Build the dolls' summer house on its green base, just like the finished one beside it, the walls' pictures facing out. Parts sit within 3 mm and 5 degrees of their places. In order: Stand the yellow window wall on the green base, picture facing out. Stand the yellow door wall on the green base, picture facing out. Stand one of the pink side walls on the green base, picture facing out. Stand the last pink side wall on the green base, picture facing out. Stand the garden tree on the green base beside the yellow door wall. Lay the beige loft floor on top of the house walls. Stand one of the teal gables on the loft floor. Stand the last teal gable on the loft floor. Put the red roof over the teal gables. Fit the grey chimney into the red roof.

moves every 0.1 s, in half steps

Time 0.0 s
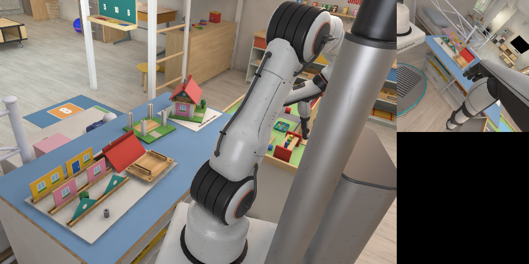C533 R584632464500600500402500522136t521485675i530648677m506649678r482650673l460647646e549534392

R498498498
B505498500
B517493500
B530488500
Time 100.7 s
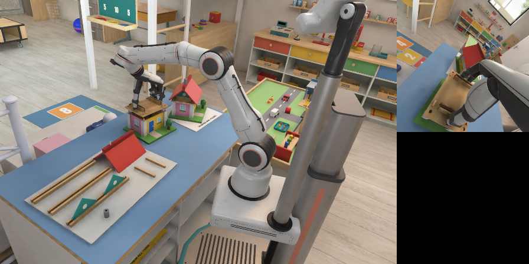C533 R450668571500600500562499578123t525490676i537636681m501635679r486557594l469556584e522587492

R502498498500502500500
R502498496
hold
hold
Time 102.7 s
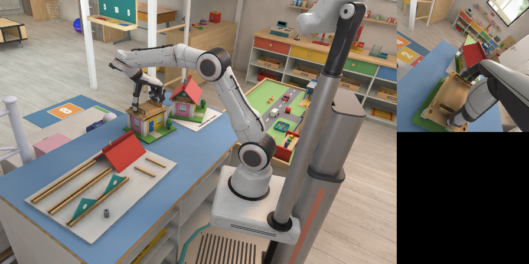C533 R450672570504600500563497578123t525490676i537636681m501635679r486557594l469556584e520588492

hold
hold
hold
R500496498
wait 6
R502494498
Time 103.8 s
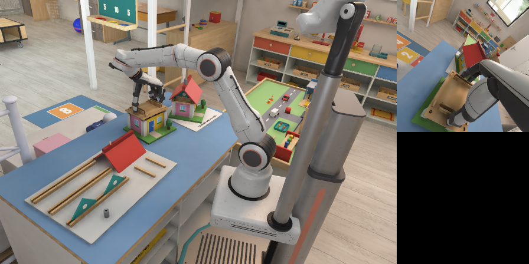C533 R450671570504600500563497578123t525490676i537636681m501635679r486557594l469556584e520588492

R502492498
R502488500
R502490500
R502492500
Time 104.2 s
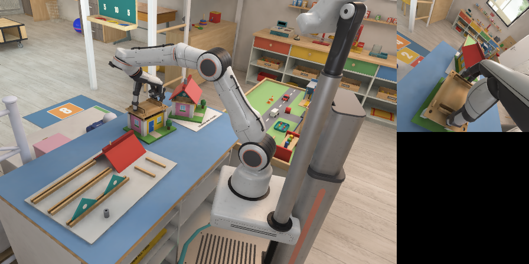C533 R450670570504600500563497578123t525490676i537636681m501635679r486557594l469556584e520588492

hold
hold
hold
hold
hold
R502498500
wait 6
R502498498502500500500
R502498496504498500500
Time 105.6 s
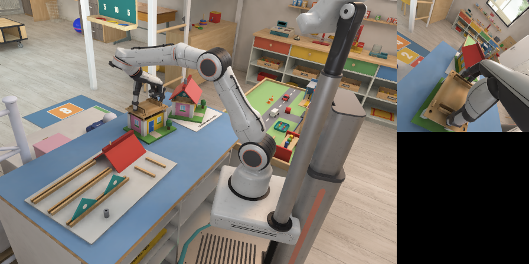C533 R450670570504600500563497578123t525490676i537636681m501635679r486557594l469556584e520588492

R502500496
R502502498
R502504500
R502506500
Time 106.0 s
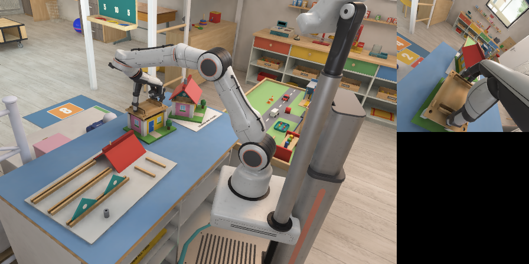C533 R450671569504600502562496578123t525490676i537636681m501635679r486557594l469556584e521588492

R502506498
R502506498
R502506500
R502506500
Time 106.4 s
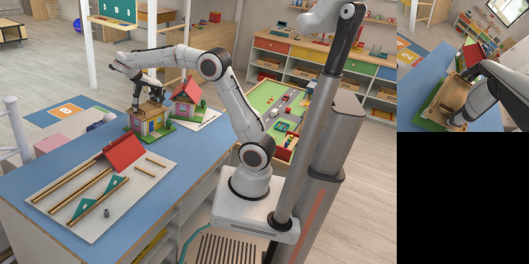C533 R450673569504600502562496578123t525490676i537636681m501635679r486557594l469556584e520588492

R502506498
R502506498
R502506500
R502504500
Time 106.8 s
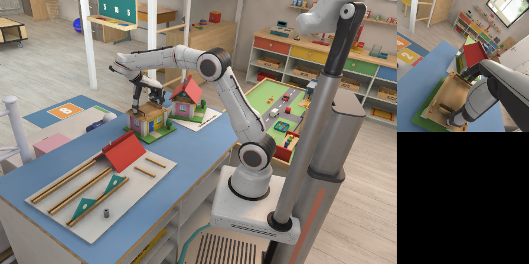C533 R450674569504600502562496578123t525490676i537636681m501635679r486557594l469556584e520588492

R502502500
hold
R502498500
hold
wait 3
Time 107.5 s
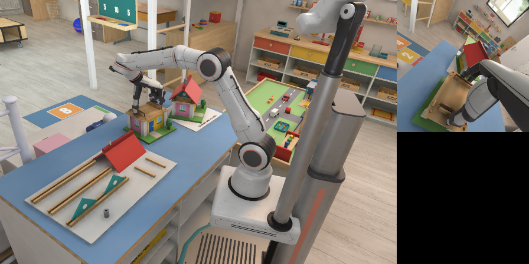C533 R450675569504600502562496578124t525490676i537636681m501635679r486557594l469556584e520588492

hold
Rt500511502i500495501m500495500
R500500498t500505501i500498500m500498500
Rt500499500i500501500m500501500
R502498498t500499500m500501500
Rt500498500i500501500m500501500
R502494500t500498500i500501500m500502500
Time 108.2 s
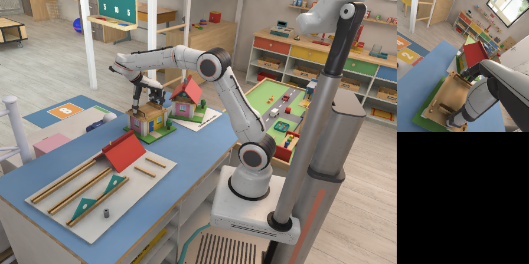C533 R450675569504600502562496578128t525488675i537638680m500637679r486557594l469556584e520588492

R502484500t500497500m500504500
R502474500t498494499i498505499m503511500
R502470498t497496499i498508497m506510499
R502472498t497499500i498508498m506507499
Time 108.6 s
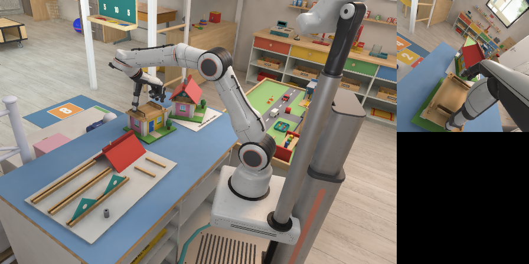C533 R450670569504600502562496578136t523482675i535644678m505648678r486557594l469556584e521587491

R500480500i498506498m504502499
Rt499501501m502501500
Rm502500500
hold
